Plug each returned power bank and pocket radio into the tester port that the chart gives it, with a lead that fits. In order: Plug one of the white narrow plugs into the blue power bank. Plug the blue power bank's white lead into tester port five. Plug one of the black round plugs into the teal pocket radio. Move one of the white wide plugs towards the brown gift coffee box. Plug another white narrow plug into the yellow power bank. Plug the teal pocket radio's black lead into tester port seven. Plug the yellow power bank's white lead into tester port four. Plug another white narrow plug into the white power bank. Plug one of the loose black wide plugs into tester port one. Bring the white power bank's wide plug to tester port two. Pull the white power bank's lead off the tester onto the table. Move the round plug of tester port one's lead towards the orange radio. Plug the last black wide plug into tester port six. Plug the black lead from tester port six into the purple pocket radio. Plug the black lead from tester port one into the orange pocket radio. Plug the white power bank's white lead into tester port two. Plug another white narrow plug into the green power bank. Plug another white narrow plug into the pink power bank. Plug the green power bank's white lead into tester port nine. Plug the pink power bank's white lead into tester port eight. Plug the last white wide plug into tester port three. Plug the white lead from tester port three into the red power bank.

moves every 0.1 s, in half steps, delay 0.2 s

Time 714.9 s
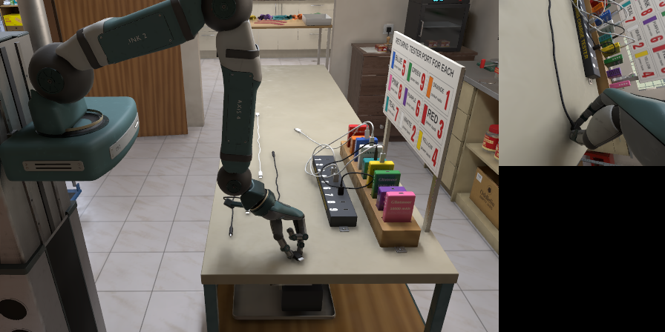C526 R526654446528587459583500556003t515533624i516560626m507543567e491519449

R497512503468470473500
R499514502468474469500
R500512502475480473500
R500508500486490487500
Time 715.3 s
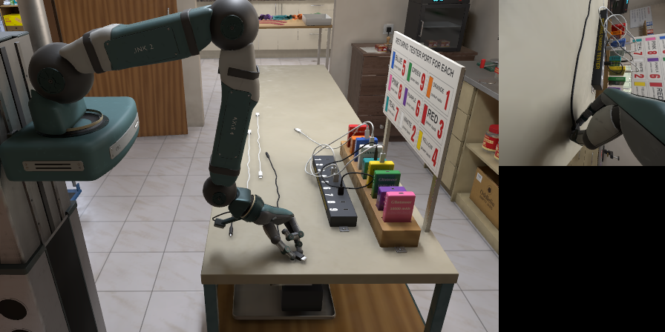C526 R527655447554567449569499573004t515532625i516559626m507543567e494530451

R500506500i501495499m500501500
hold
hold
Rt502512496i501491497
Rt502517494i502486495m500500499
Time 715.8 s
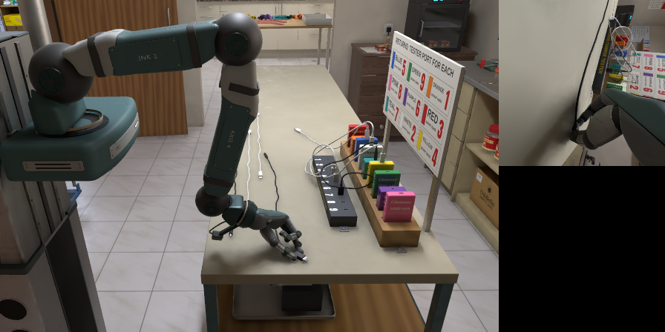C526 R527655447561560448565500576004t515532625i516559626m507544566e495534451

Rt503518494i503485495m500500498
R502500500501502504500m500500497
R502470501511506512500
R504438509519512518500
